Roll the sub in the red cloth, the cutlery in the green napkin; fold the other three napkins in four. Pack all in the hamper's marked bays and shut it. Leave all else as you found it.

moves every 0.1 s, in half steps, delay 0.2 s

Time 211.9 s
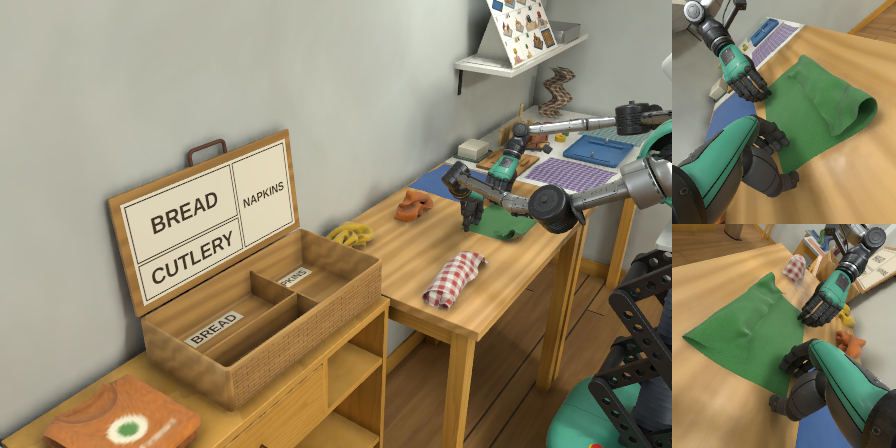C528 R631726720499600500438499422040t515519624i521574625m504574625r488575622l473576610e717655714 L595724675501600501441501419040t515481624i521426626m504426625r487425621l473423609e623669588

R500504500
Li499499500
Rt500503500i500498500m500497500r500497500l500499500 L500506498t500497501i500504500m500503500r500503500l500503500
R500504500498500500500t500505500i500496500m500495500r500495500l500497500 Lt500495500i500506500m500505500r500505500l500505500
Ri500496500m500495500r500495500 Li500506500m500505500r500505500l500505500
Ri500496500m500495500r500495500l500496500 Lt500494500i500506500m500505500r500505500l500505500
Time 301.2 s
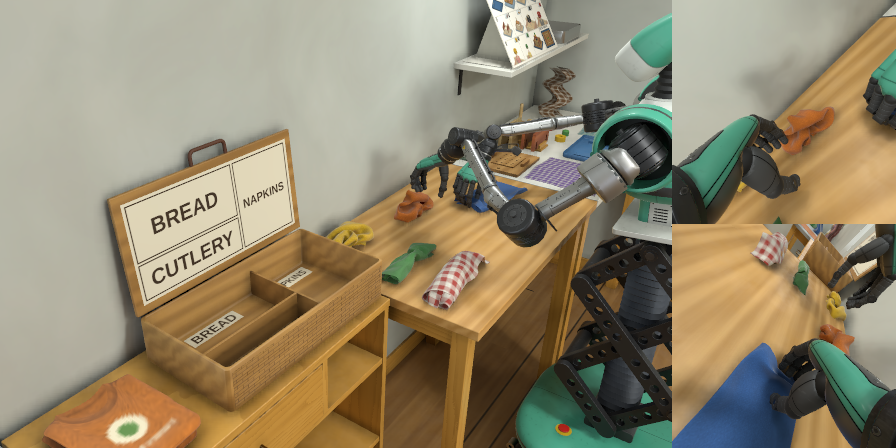C528 R606726718502600503433503426033t515523624i521574625m504569625r488568622l472570609e699659733 L564698681500600500569500428050t515486625i521421625m504421626r487421622l472418610e604676585

R506506506t500504500i500495500m500495500r500494500l500495500
R506506506t500504500i500495500m500495500r500494500l501495500
R506506506t500505500i500494500m500495500r500494500l501495500e500494504
R506506506t500505500i500494500m500495500r500494500l500495500
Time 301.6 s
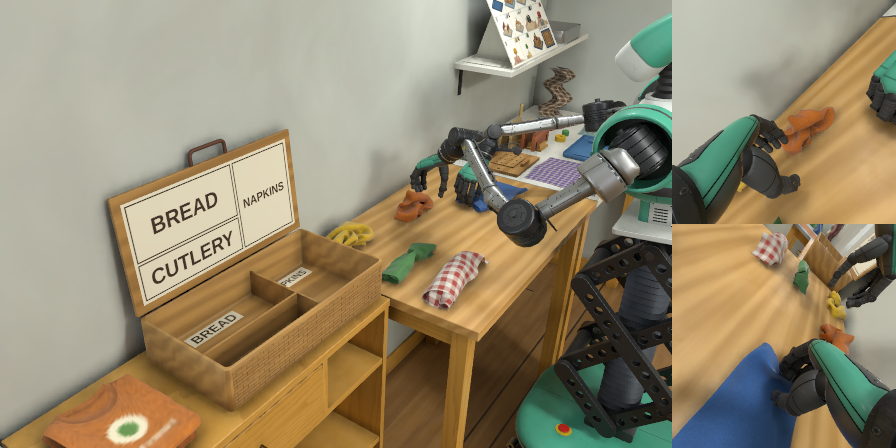C528 R606726719501600503433503426023t515528624i521570626m504562625r488561622l472563609e700659733 L564698681500600500569500428050t515486625i521421625m504421626r487421622l472418610e604676585

R506506506t500505500i500493500m500495500r500494500l500495500
R506506506t500505500i499493499m500495500r500494500l500495500
R506506506t500505500i499492499m500495500r500494499l500495500
R506506506t500505500i500493499m500495500r500494499l500495500
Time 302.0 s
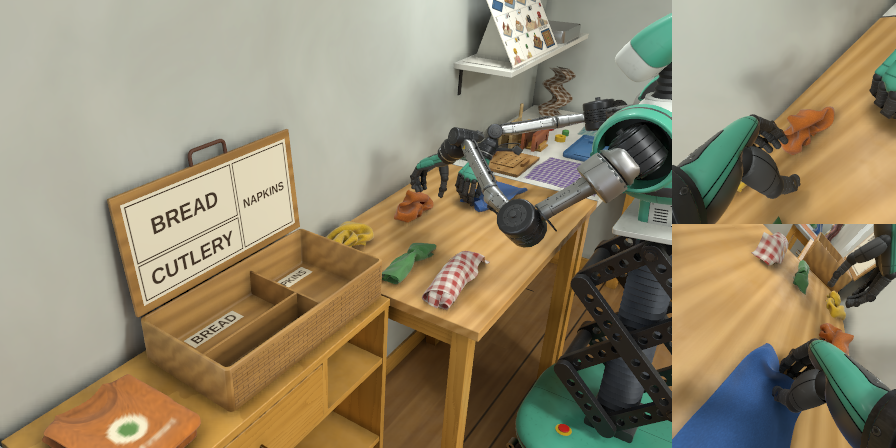C528 R607726719502600503433503426009t515535625i521563626m504555625r488552622l472556609e700658734 L564698681500600500569500428050t515486625i521421625m504421626r487421622l472418610e604676585

Rt500505500i500495500m500495500l500495500
R504506504500500498500t499505500i500495500m500494500l500495500
Rt499506500i500495500m500494499
Rt499508499i500494500m500498499
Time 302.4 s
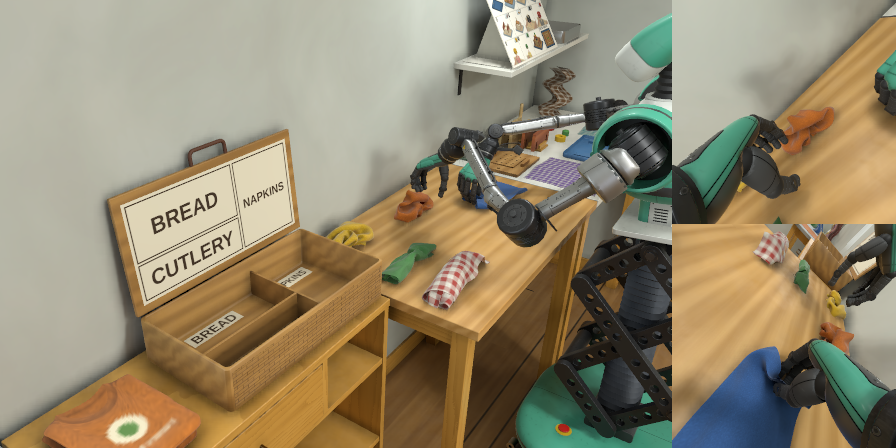C528 R607725720502600503433504426001t516538625i521558626m504551626r488548621l472550609e700658734 L564698681500600500569500428050t515486625i521421625m504421626r487421622l472418610e604676585

Rt499503499i500493500
Ri500491498
Rt500512496m501495498
Rt501523492i499490496m501492497
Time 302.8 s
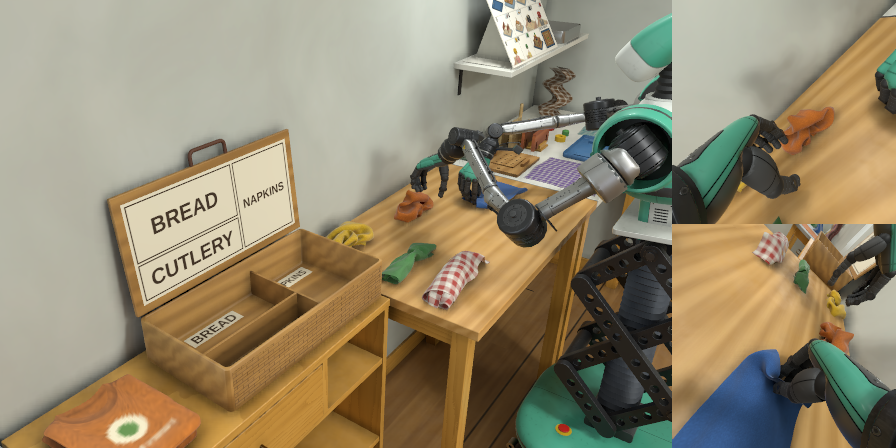C528 R607725720502600503433504426000t515537626i522552626m503551626r488547621l472549609e700658734 L564698681500600500569500428050t515486625i521421625m504421626r487421622l472418610e604676585

Rt503534486i498486493m501489495
Rt503536484i498485492
Ri498484492m502489494
R502506500t504535485
Rm502488494
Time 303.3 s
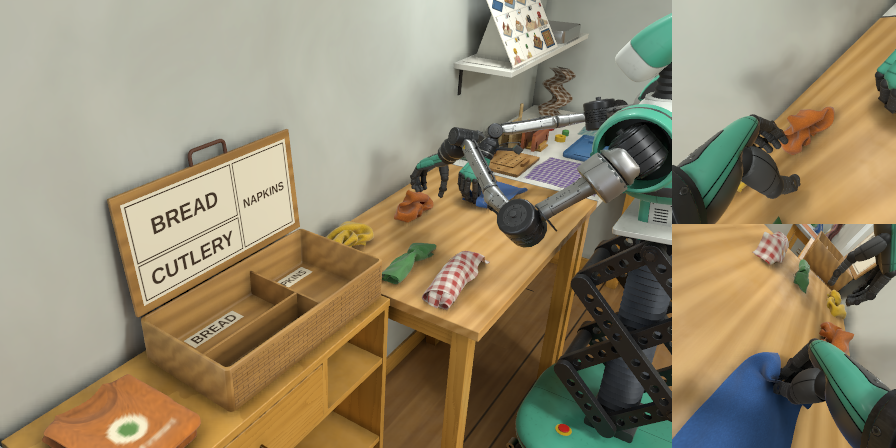C528 R608725720502600503433504426000t515539626i520554626m502551627r488547621l472549609e700658734 L564698681500600500569500428050t515486625i521421625m504421626r487421622l472418610e604676585

Ri494483493
Ri493485493
R504502500
R504490502i491486494
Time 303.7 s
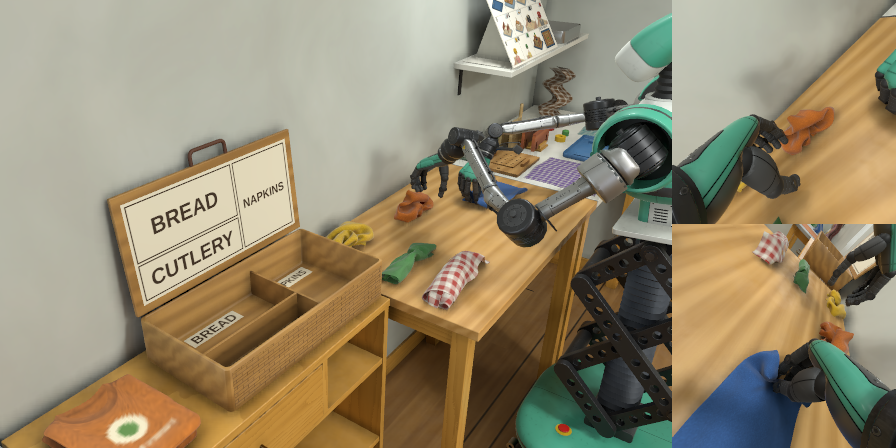C528 R608725720502600503433504426000t517539626i528551626m504552627r488547621l472549609e700658734 L564698681500600500569500428050t515486625i521421625m504421626r487421622l472418610e604676585

R504478504
R504468504i495483493
R506466504i500480491
R504466504
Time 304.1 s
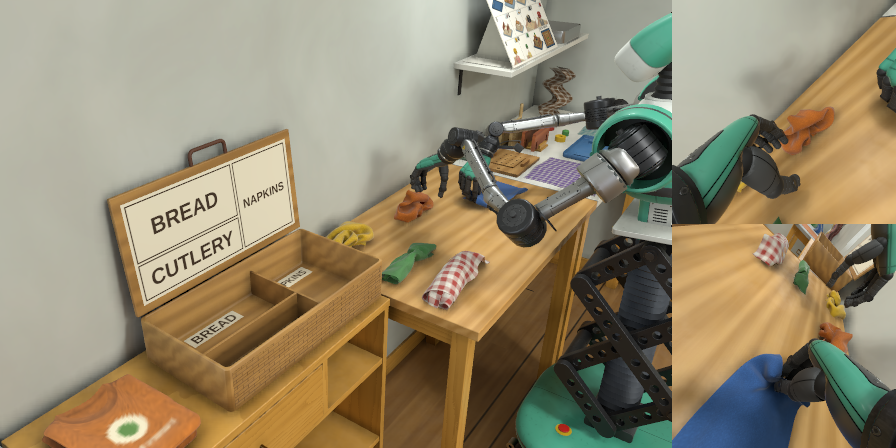C528 R608723721502600503433504426000t515542625i519556627m503552627r488547621l472549609e702657735 L564699681500600500569500428050t515486625i521421625m504421626r487421622l472418610e604676585

R502472502
R502486500
R502496500
hold
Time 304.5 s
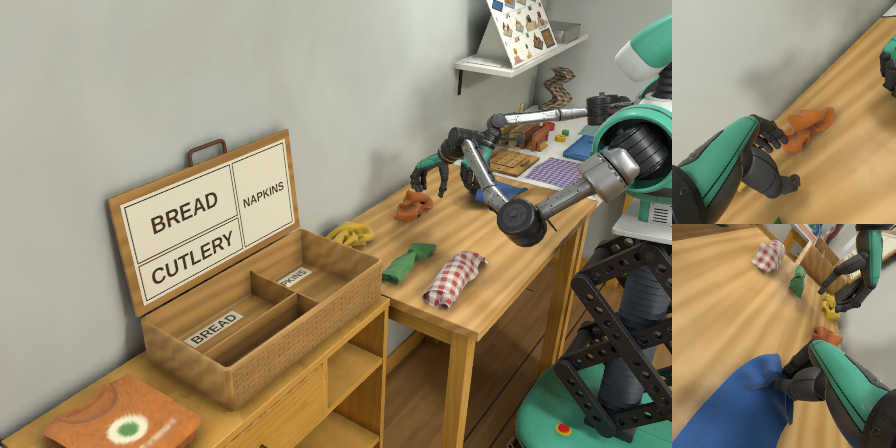C528 R609716721502600503433504426000t516543625i516557627m504550627r488547621l472549609e703655736 L564698681500600500569500428050t515486625i521421625m504421626r487421622l472418610e604676585

hold
hold
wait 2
R508482503498500502500
R519464509494500504500
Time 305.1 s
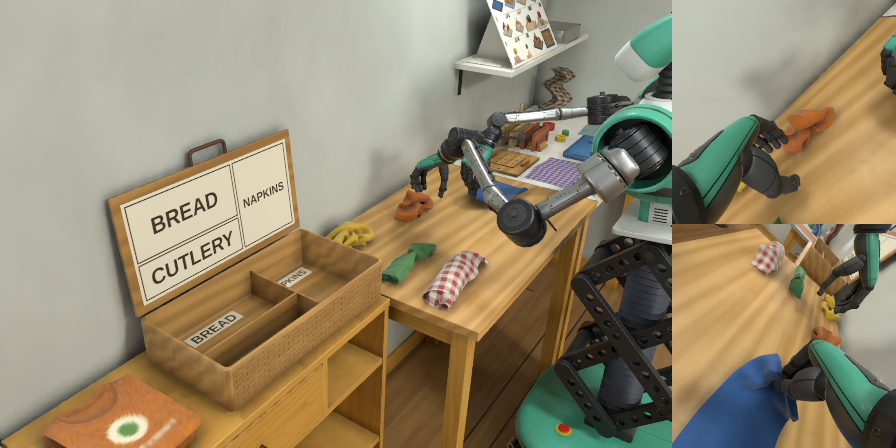C528 R609716721503600503433504426000t516543625i516557627m504550627r488547621l472549609e703655736 L564698681500600500569500428050t515486625i521421625m504421626r487421622l472418610e604676585

R523454512492500507500
R525458512492500507500
R525464514494500504500
R525472516494500504500e531486512
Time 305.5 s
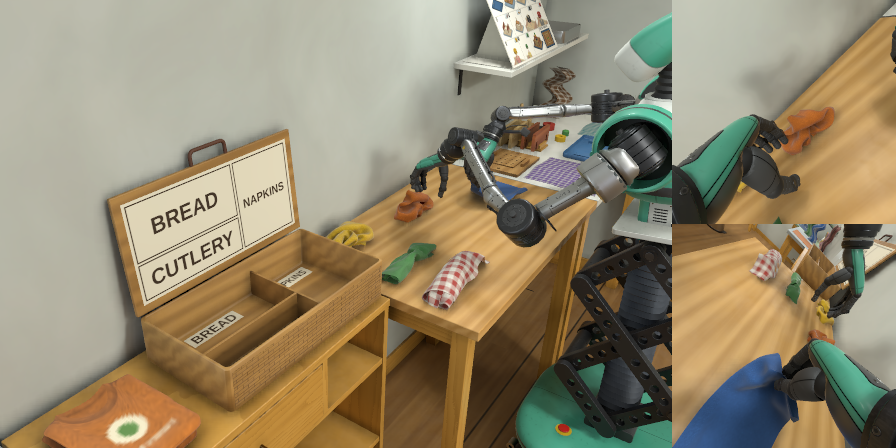C528 R613708723498600499433498426000t516543625i516557627m504550627r488547621l472549609e709653739 L564698681500600500569500428050t515486625i521421625m504421626r487421622l472418610e604676585

R525478518492500505500
R525486518492500507500
R528494520492500507500
R528498522490500507500
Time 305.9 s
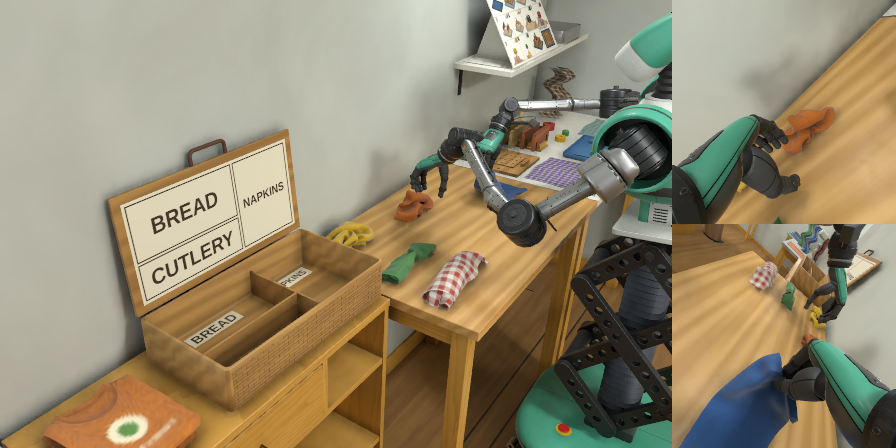C528 R618703726494600494433492426000t516543625i516557627m504550627r488547621l472549609e716651741 L564699681500600500569500428050t515486625i521421625m504421626r487421622l472418610e604676585

R530500526490500507500
R532502528491500509500
R534500530491498509500
R532500532490498507500
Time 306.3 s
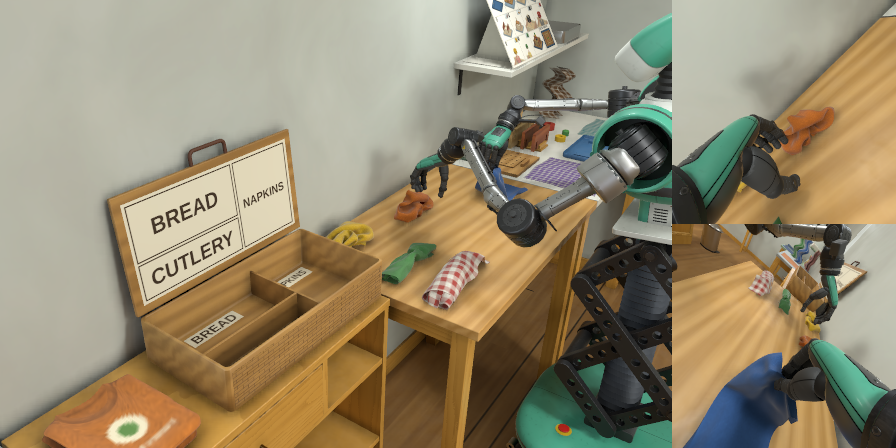C528 R623703731490599489433485427000t516543625i516557627m504550626r488547621l472549609e723652741 L564698681500600500569500428050t515486625i521421625m504421626r487421622l472418610e604676585

R530500532490500507500
R530502530492500507500
R530504528492500507500
R528508526492500507500
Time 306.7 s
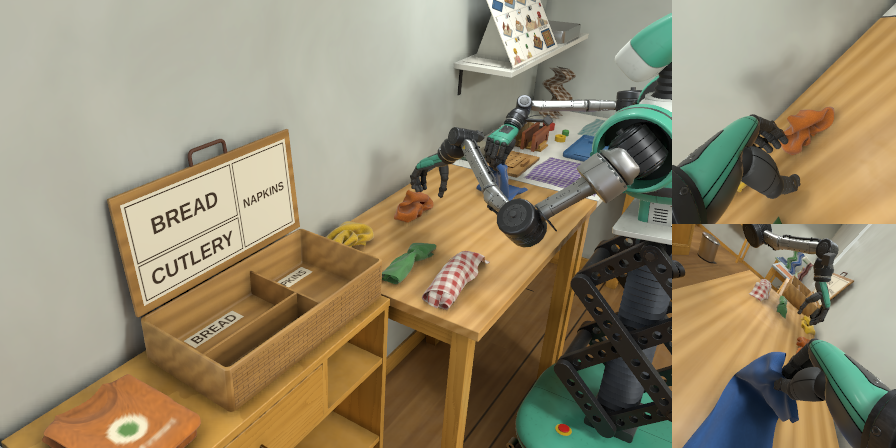C528 R631703737483597482435475428000t516543625i516557627m504550626r488547621l472549609e729653741 L564699681500600500569500428050t515486625i521421625m504421626r487421622l472418610e604676585

R526516526494500504500e514498499
R524520524494500504500
R522526524494500504500
R524532524492500505500
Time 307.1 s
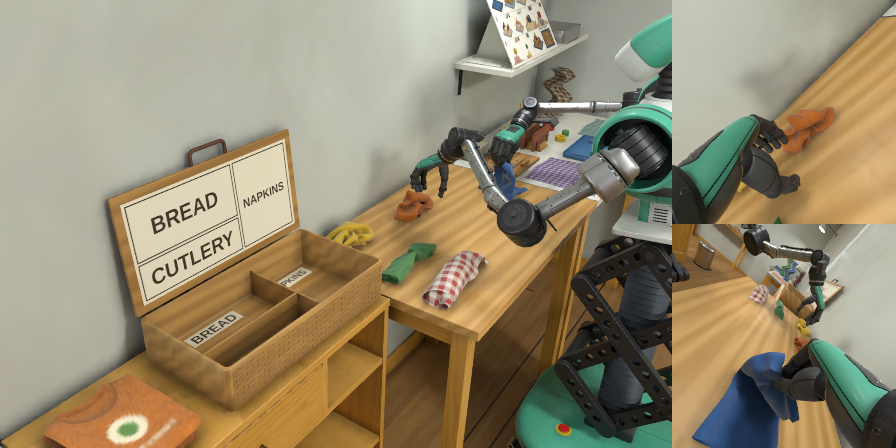C528 R636706742479595477436469429000t516543625i516557627m504550626r488547621l472549609e733653741 L564698681500600500569500428050t515486625i521421625m504421626r487421622l472418610e604676585

R522532524494500506500
R520532523494500506500
R513520513
R504508504
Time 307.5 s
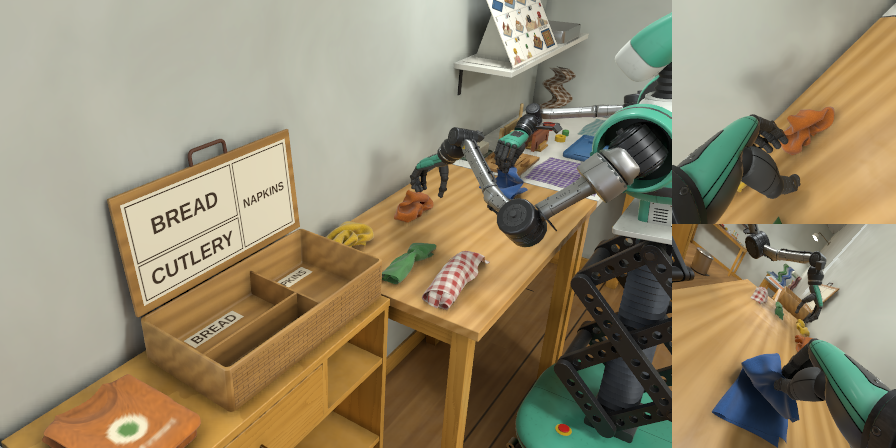C528 R640711747475593474438464431000t516543625i516557627m504550626r488547621l472549609e733656739 L564699681500600500569500428050t515486625i521421625m504421626r487421622l472418610e605676585

hold
hold
hold
R508502505492498507500
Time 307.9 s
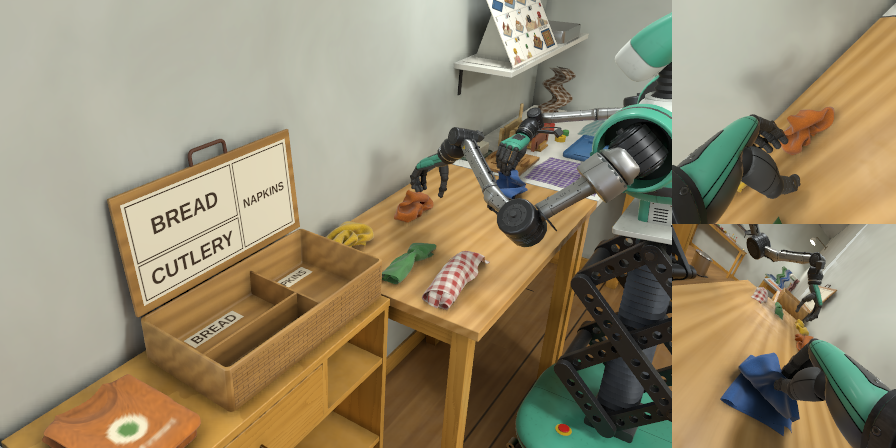C528 R641713748474593473438462431000t516543625i516557627m504549626r488547621l472549609e733657739 L564698681500600500569500428050t515486625i521421625m504421626r487421622l472418610e604676585

R515504511485494511500
R517508515481492513500
R515506515481492515500
R515506515481492515500
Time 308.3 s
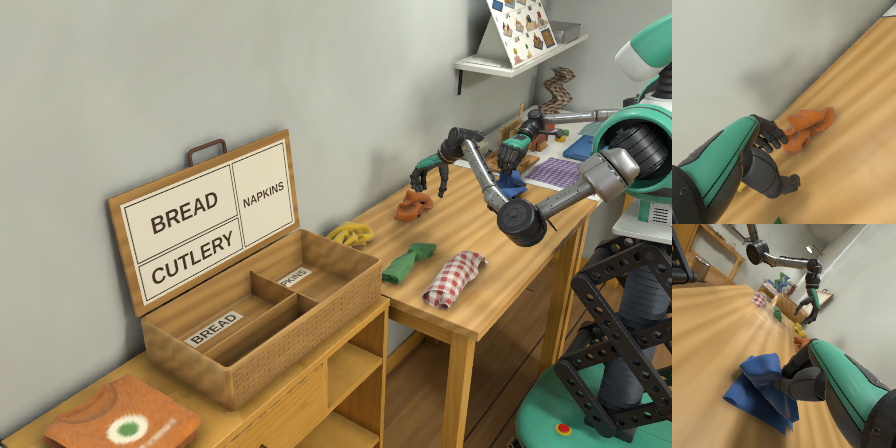C528 R643714749470589466442455432000t516543625i516557627m504549626r488547621l472549609e731659738 L564698681500600500569500428050t515486625i521421625m504421626r487421622l472418610e605676585

R515506513481492513500
R515508513481492513500
R515508513483494513500
R509504507489496509500
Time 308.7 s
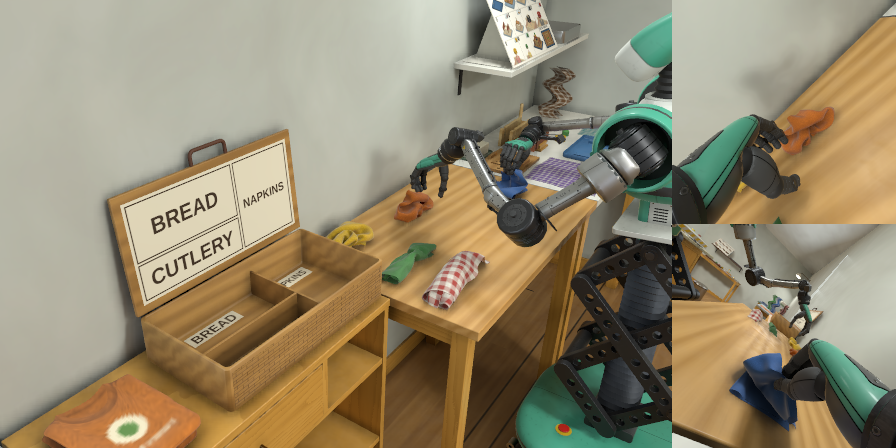C528 R646715752463578450453438438000t517543625i516557627m504549626r488547621l472549609e724664736 L564698681500600500569500428050t515486625i521421625m504421626r487421622l472418610e604676585

hold
Ri503479492
hold
hold
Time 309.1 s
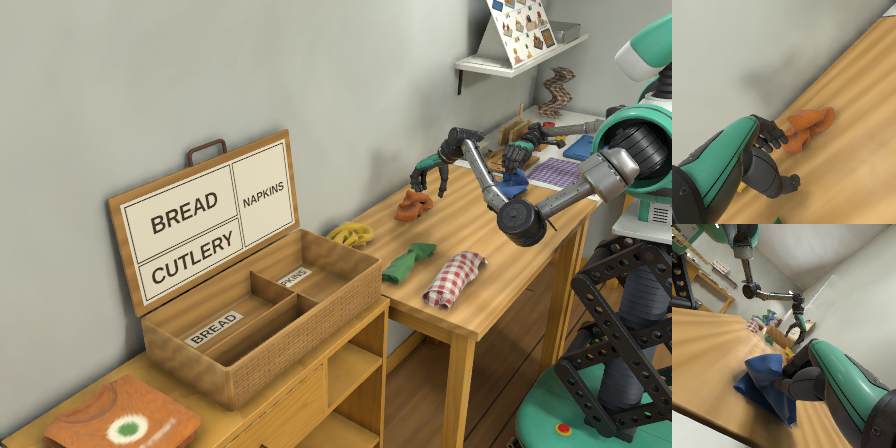C528 R647715753460574446456433440000t517543625i517557627m504549626r488547621l472549609e719665735 L564699681500600500569500428050t515486625i521421625m504421626r487421622l472418610e604676585

hold
hold
hold
hold
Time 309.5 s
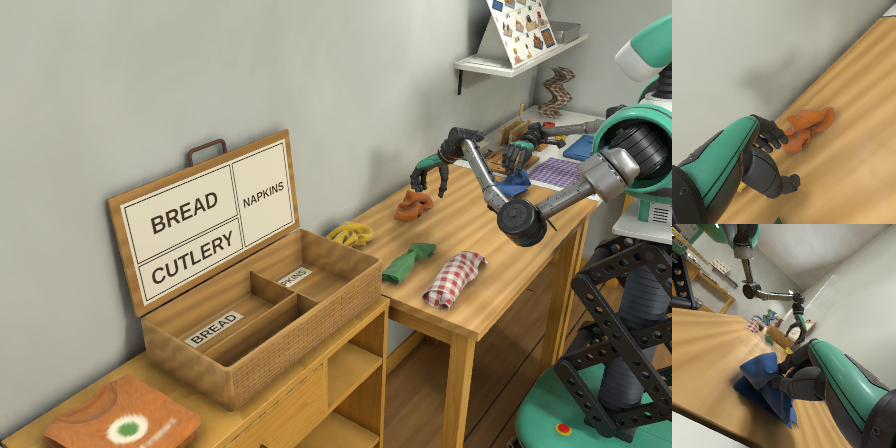C528 R647715753460574446456433440000t520545625i527557627m504544623r488547621l472549609e719665735 L564699681500600500569500428050t515486625i521421625m504421626r487421622l472418610e605676585

hold
R485482485508502495500
R470464468515506489500
R463456461517508487500
R463458459517508487500
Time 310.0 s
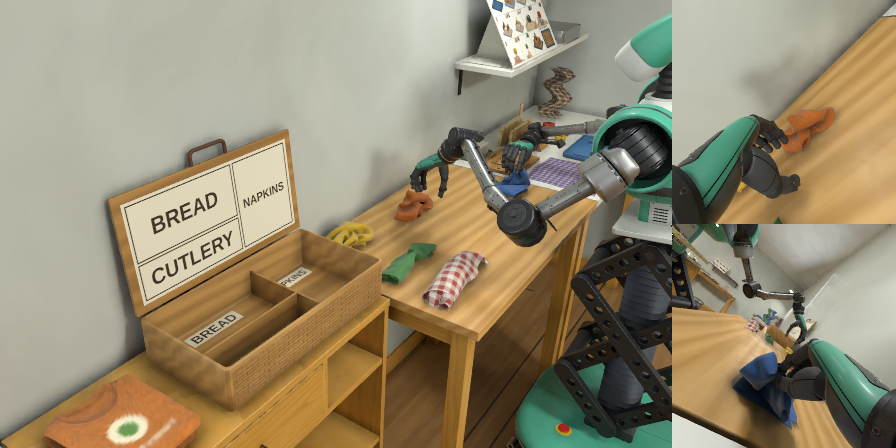C528 R645713751462577449454436438000t520546625i527557627m504544623r488547621l472549609e725663737 L564699681500600500569500428050t515486625i521421625m504421626r487421622l472418610e605676585

R461468459517506489500
R461478461517506489500
R459488461513506489500
R455492457510504493500
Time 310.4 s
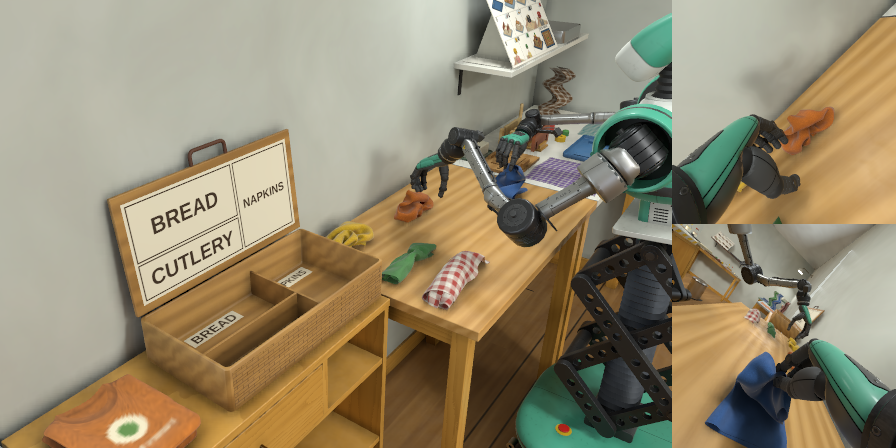C528 R637707743468586461446450433000t520546625i527557627m504544623r488547621l472549609e731659739 L564698681500600500569500428050t515486625i521421625m504421626r487421622l472418610e605676585

R452496453508504495500
R450498454508504495500
R453496455508502493500
R457496461506502494500
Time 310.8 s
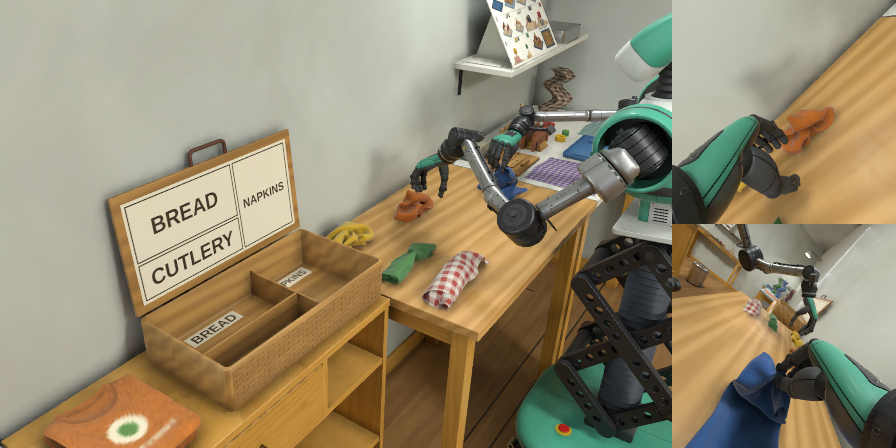C528 R627706733473591469440459431000t520546625i527557627m504544623r488547621l472549609e727659739 L564698681500600500569500428050t515486625i521421625m504421626r487421622l472418610e605676585

R470496470506502496500
R481498481506504496500
R496502494502502500500
R509508507496500504500
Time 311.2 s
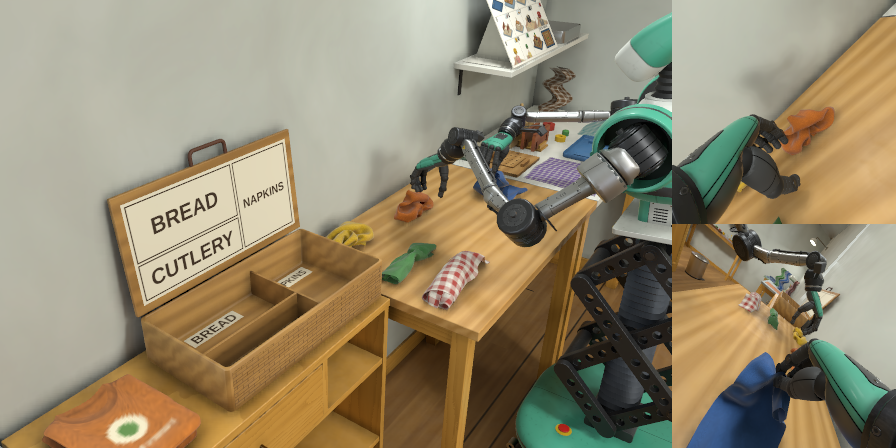C528 R620706727476594474437465431000t520546624i527557627m504544623r488547621l472549609e722659738 L564699681500600500569500428050t515486625i521421625m504421626r487421622l472418610e605676585

R519516519494500506500e514504499
R524522524492500507500e516504499
R526524526492500507500
R528524528492500507500
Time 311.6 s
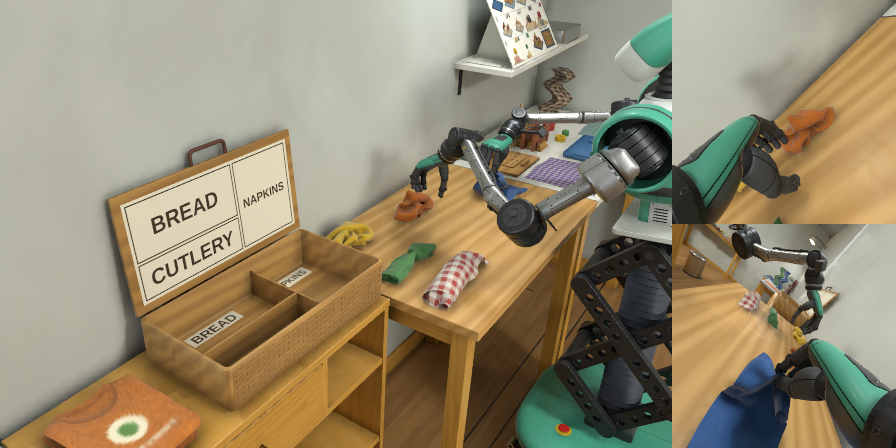C528 R622708729474592471438461431000t520546624i527557627m504544623r488547621l472549609e725660738 L564698681500600500569500428050t515486625i521421625m504421626r487421622l472418610e605676585

R528522528492500507500
R526520526491500509500
R524518524489500509500
R524520526489500509500
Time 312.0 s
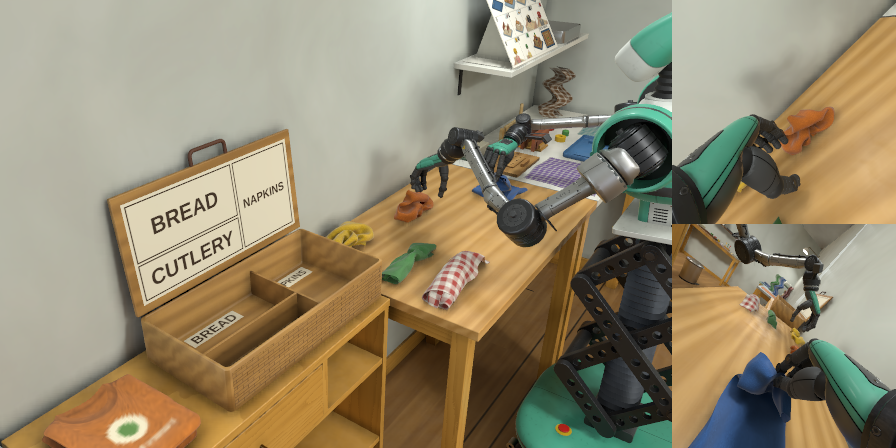C528 R628713735468588465441453434000t520546624i527557627m504544623r488547621l472549609e727663737 L564698681500600500569500428050t515486625i521421625m504421626r487421622l472418610e604676585

R526520528489500509500
R524518526491500509500
R515512515494500506500
R506502506498500502500
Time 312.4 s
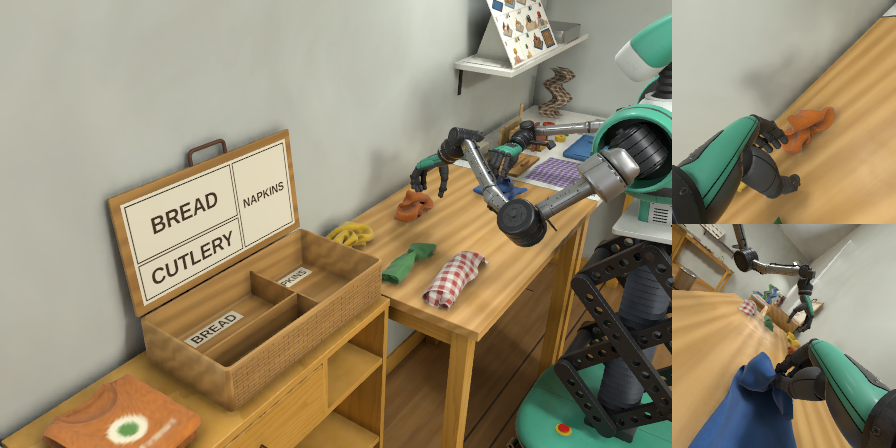C528 R633717740462583458445444439000t520546625i527557627m504544623r488547621l472549609e727666735 L564698681500600500569500428050t515486625i521421625m504421626r487421622l472418610e604676585

hold
hold
hold
R500500500
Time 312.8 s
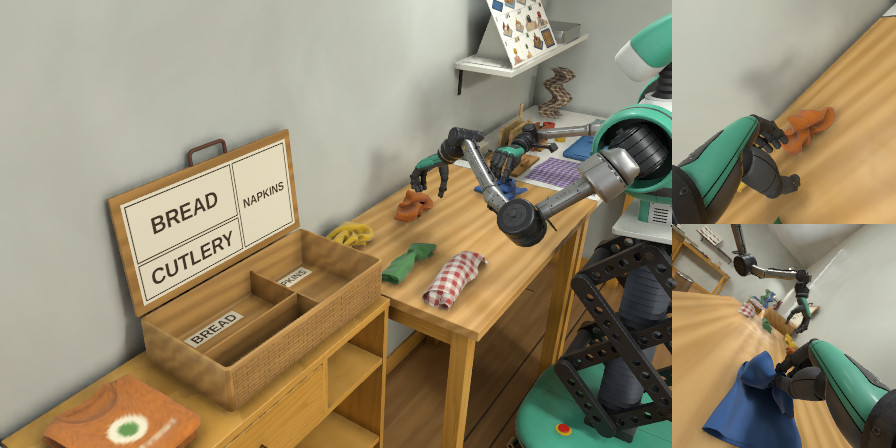C528 R634717741461582458445443439000t520546625i527557627m504544623r488547621l472549609e727667735 L564698681500600500569500428050t515486625i521421625m504421626r487421622l472418610e604676585

hold
L506500502500504500500t500495500i500503500m500504500r500504500l500502500
L529500510504516502500t500494500i500505500m500505500r500505500l500504500
L551502516510528503500t500494500i500505500m500505500r500505500
L562504520512534505500t500495500i500505500m500505500r500505500l500504500
L564506521512536505500t500496500i500505500m500505500r500505500l500504500
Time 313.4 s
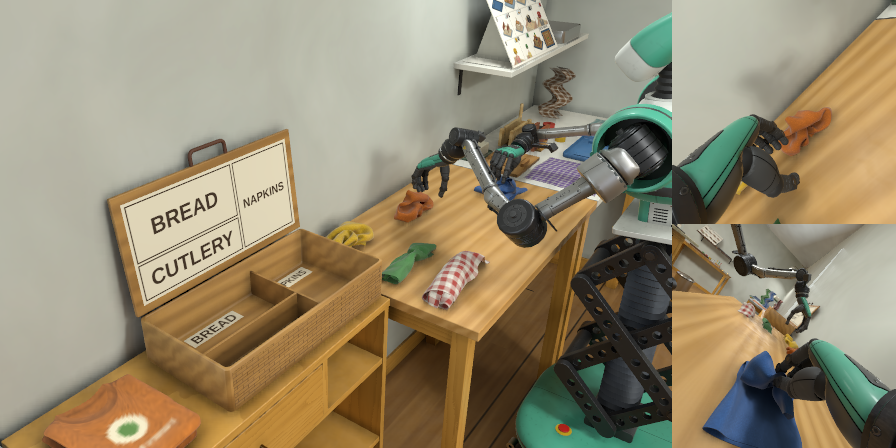C528 R634717741461582458445443439000t520546625i527557627m504544623r488547621l472549609e727667735 L568699683499600502563502423041t515481625i521425625m504425625r487425622l472421610e605678584

L562508524510536503500t500496500i500505500m500505500r500506500l500504500
L560510524510536503500t500495500i500505500m500505500r500506500l500504500
L560512524512536503500t500495500i500505500m500505500r500506500l500504500
L558512524512536503500t500495500i500505500m500506500r500506500l500505500
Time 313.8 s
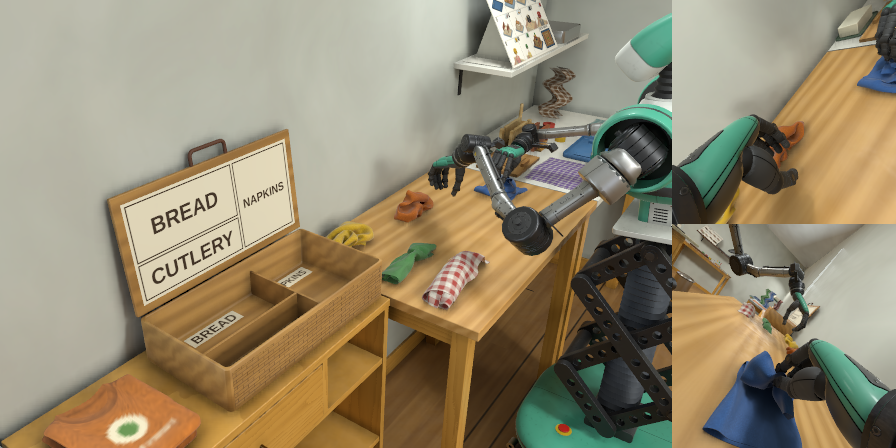C528 R634717741461582458445443439000t520546625i527557627m504544623r488547621l472549609e727667735 L582700688497599512539512409028t515475625i521432625m504432626r487433622l472426610e608680581

L558514524512536503500t500495500i500505500m500506500r500506500l500505500
L556512526512536503500t500495500i500505500m500506500r500506500l500505500
L554514526512536503500t500495500i500505500m500506500r500505500l500506500
L554514526512534503500t500495500i500505500l500506500
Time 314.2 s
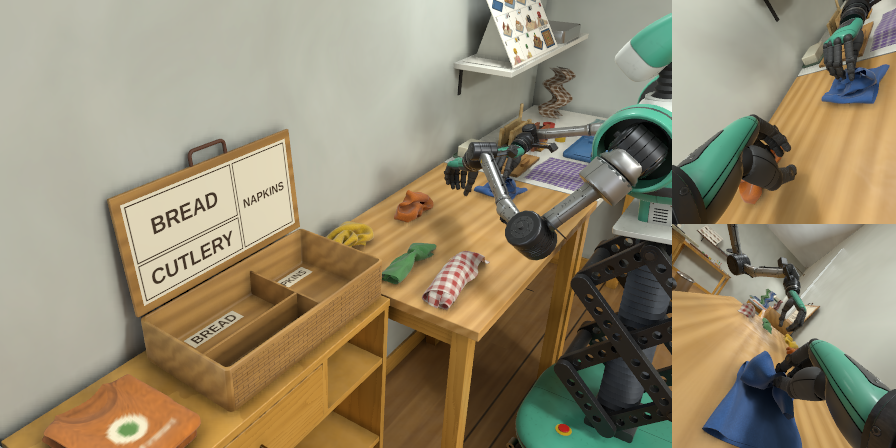C528 R634717741461582458445443439000t520546625i527557627m504544623r488547621l472549609e727667735 L593703693498598520516520403017t515470625i521437625m504438626r487439622l472432610e610682580

L552516526512532501500t500498499i500501499m500501499l501507500
L550518528512530497500t500493498i500504499m500502499
L548520529514528495500t500498500i500502500m500501500
L548522529514528495500t500497499m500501500
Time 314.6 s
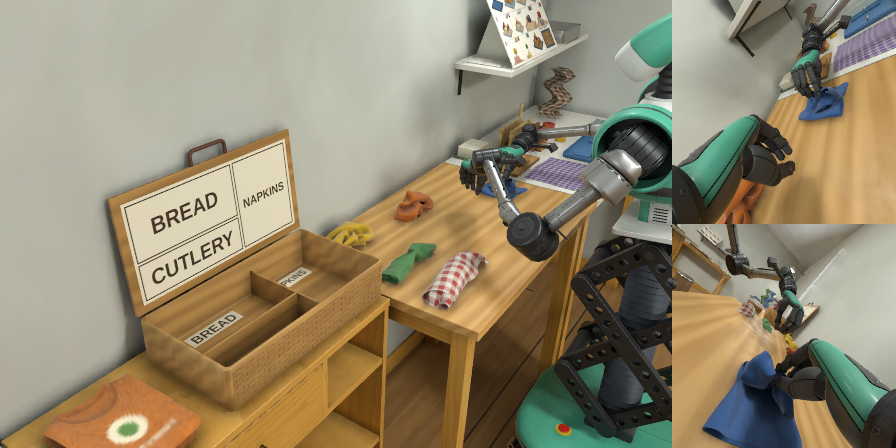C528 R634717741461582458445443439000t520546625i527557627m504544623r488547621l472549609e727667735 L605706700504596529490529405006t515464624i521443625m504443625r487443622l473441610e611684582

L548524529512528497500t501493498i500504499m500502499
L548524529512528497500t500501500i500499500m500499500
L548528531512528495500i500499500
L544530531514528495500t499504502i500498501m500499501
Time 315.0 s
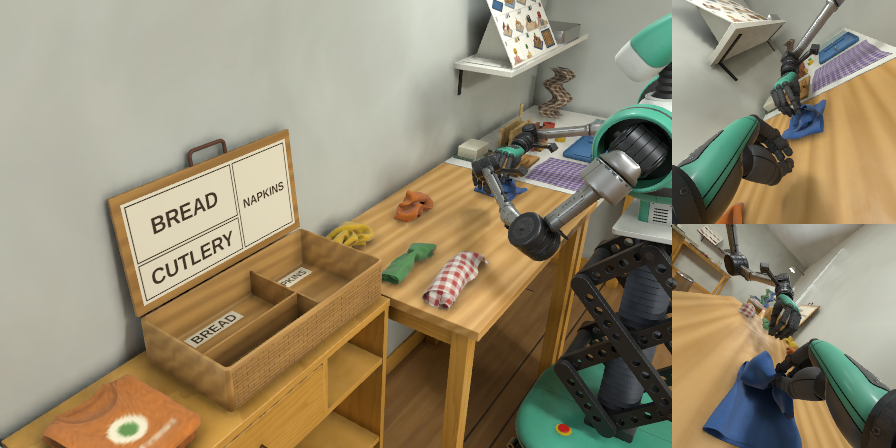C528 R634717741461582458445443439000t520546625i527557627m504544623r488547621l472549609e727667735 L615711705511593535474536411000t516458623i521446625m504445624r487443622l473441610e614686586

L544530531514530497500
L540530529512526497500
L525518518508516497500
hold
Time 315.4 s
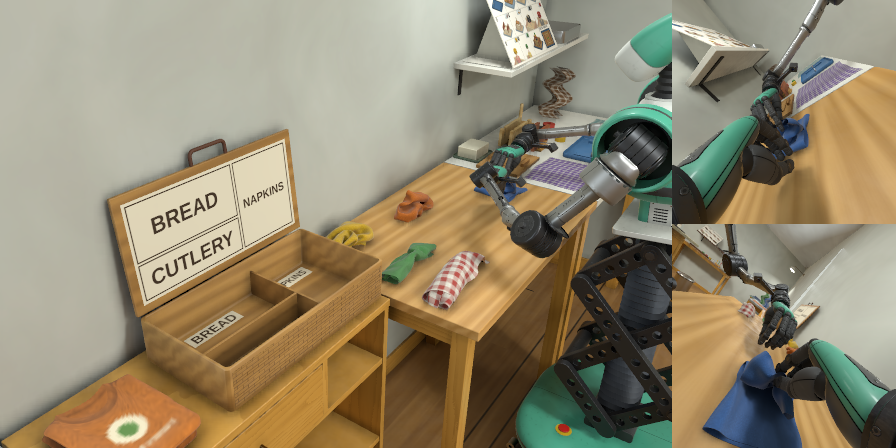C528 R634717741461582458445443439000t520546625i527557627m504544623r488547621l472549609e727667735 L625717712522589539457545422004t515463625i521443626m504444625r487443622l473441610e618688595

hold
hold
hold
L513498515
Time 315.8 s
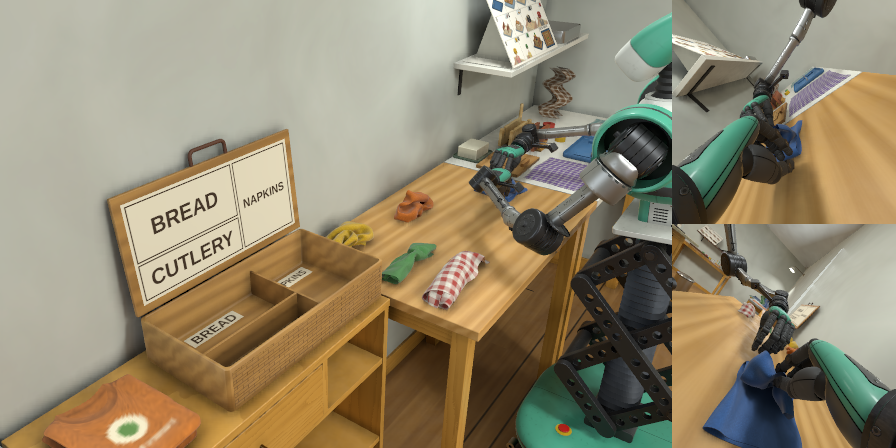C528 R634717741461582458445443439000t520546625i527557627m504544623r488547621l472549609e727667735 L627718714525588541454547425004t515463625i521443626m504444625r487443622l473441610e619688596

L524494528
L533492536
L528492532
L520494521
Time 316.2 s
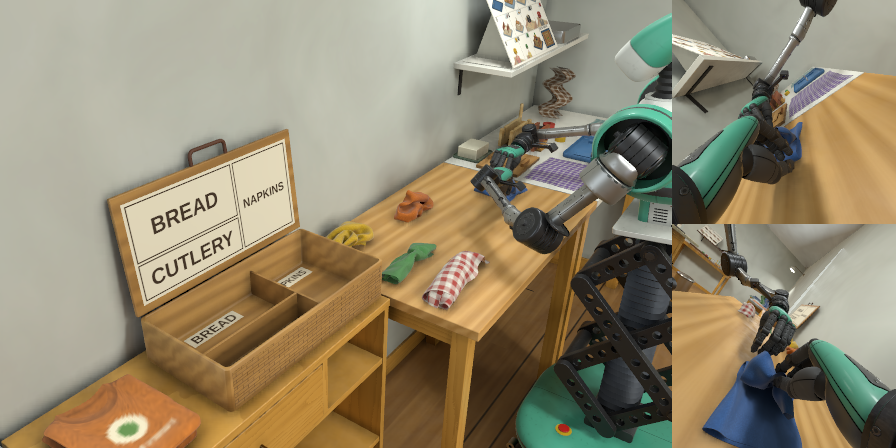C528 R634717741461582458445443439000t520546625i527557627m504544623r488547621l472549609e727667735 L630718717525588540454547425004t515463625i521443626m504444625r487443622l473441610e620688600

L507498508
hold
hold
R500500500502500498500t499527487i492480492l500501500
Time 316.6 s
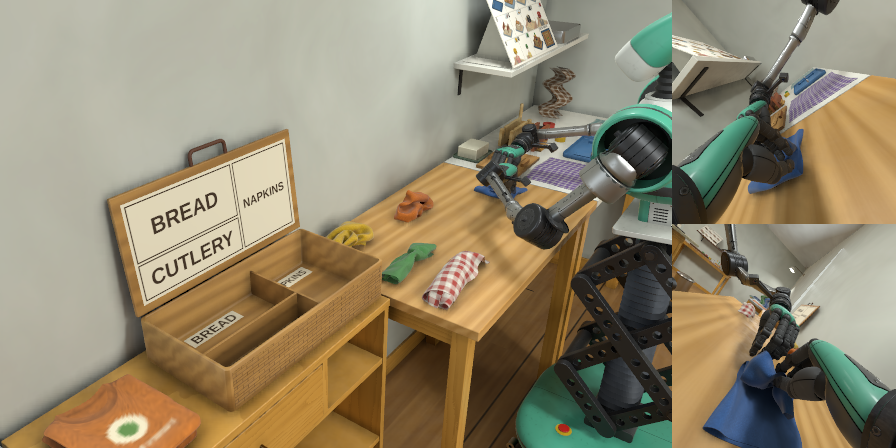C528 R634717741461582458445443439000t520546625i527557627m504544623r488547621l472549609e727667735 L634717721525588540454547425004t515463625i521443626m504444625r487443622l473441610e621688602

Rt498517492i493485494m500502500r499504501l499505500 L502500502
R502500504504500498500t498497498i498498497m500512501r500508500l499512501 L502500504
R504500506504500498500t497483500i502505498m500520502r500519502l500518501 L504500506
R507500508504500496500t496481501i500508499m500519503r500514500l501513500 L505498508
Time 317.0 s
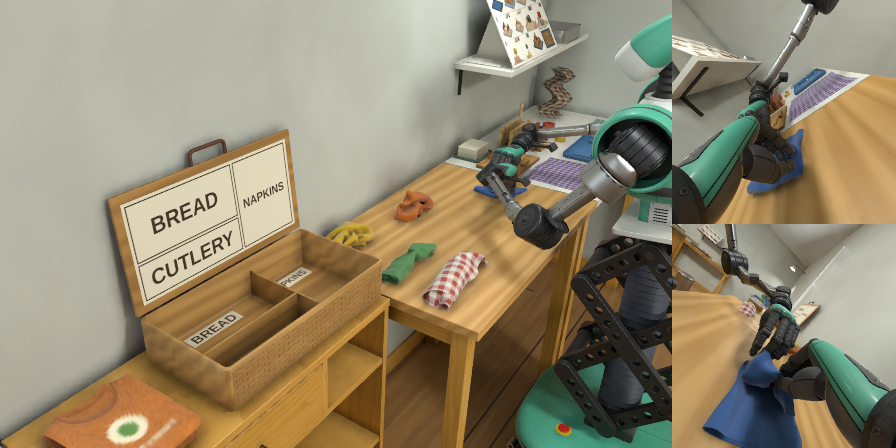C528 R634717741462583458445444439000t519547624i520560628m504545623r487550622l472552609e727666735 L634717721525588540454547425004t515463625i521443626m504444625r487443622l473441610e621688603

R507500508504500496500t497484501i500507499m500512501r500509500l502506499 L507498508
R509500507504500498500t499494500m500504500r500502499l501502499 L507500508
R509500509504500498500t500499500i500499500 L509500509
R511500511504500496500t500501500m500499500 L509500511
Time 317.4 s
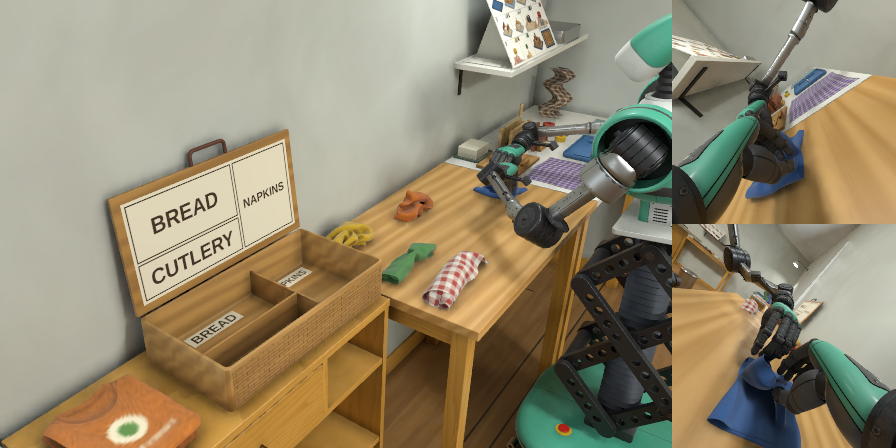C528 R635718743464585461443447437024t515527624i521566625m504566625r488566622l473567609e728665736 L635717723525588540454547425004t515463625i521443626m504444625r487443622l473441610e621687604

R511498511504500496500 L509500511
R511498513506500496500t500501500 L509502511
R513498515506500496500 L511500513
R515498517508500493500 L513502517
